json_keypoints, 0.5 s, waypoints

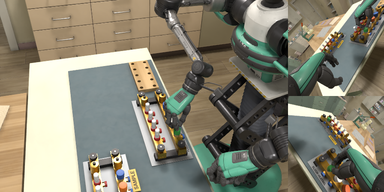R 431 124 111, -1 -1 -100, 97 26 -1, 4, tips 15 36 124, 24 56 125, 7 56 125, -10 41 66, -21 39 60. L 417 419 169, 0 -1 -100, -85 53 0, 42, tips 15 -18 124, 24 -75 126, 6 -75 125, -9 -40 66, -21 -39 60. Base. Camera 821 857 945, -26 -72 -65, -94 34 0
{"right": {"points": [432.1, 125.3, 230.6, 419.7, 121.2, 110.7, 443.3, 127.5, 110.5], "thumb": [14.9, 36.2, 124.2], "index": [23.9, 55.6, 125.5], "middle": [6.6, 55.8, 125.5], "ring": [-9.9, 40.6, 66.2], "little": [-21.3, 38.6, 59.8]}, "left": {"points": [417.3, 419.5, 289.2, 390.8, 434.9, 169.1, 443.4, 402.4, 169.3], "thumb": [15.3, -18.1, 124.4], "index": [24.0, -74.9, 125.5], "middle": [6.3, -74.9, 124.9], "ring": [-9.5, -40.0, 65.6], "little": [-20.9, -39.3, 59.7]}, "base": [0.0, 0.0, 0.000]}

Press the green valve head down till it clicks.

{"right": {"points": [432.1, 124.6, 228.6, 420.5, 120.8, 108.7, 442.5, 126.7, 108.5], "thumb": [15.0, 37.5, 124.4], "index": [23.6, 56.0, 125.6], "middle": [6.0, 55.6, 125.6], "ring": [-9.9, 39.6, 66.2], "little": [-21.4, 39.3, 59.9]}, "left": {"points": [417.3, 419.4, 289.2, 391.0, 434.7, 169.2, 443.3, 402.4, 169.3], "thumb": [15.1, -18.2, 124.4], "index": [23.4, -74.2, 125.5], "middle": [6.4, -75.1, 124.9], "ring": [-9.5, -40.1, 65.7], "little": [-20.8, -39.3, 59.7]}, "base": [0.0, 0.2, 0.000]}
